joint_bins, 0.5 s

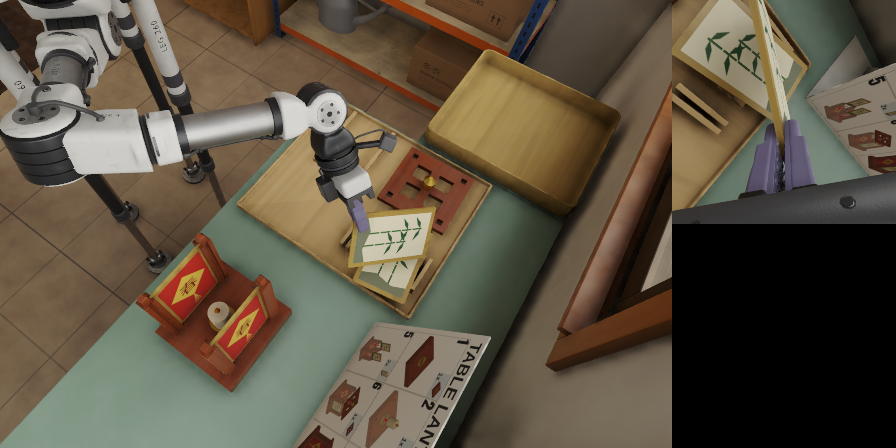R joints 29 108 -93 104 -105 75 1, 814 196 168, 54 0 -84, 83 -20 53, 4. Torso joints 640. Base. Camera 1050 -83 875, -33 31 -89, 62 78 4

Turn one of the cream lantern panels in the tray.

147 105 151 105 189 122 34 0 128 128 128 128
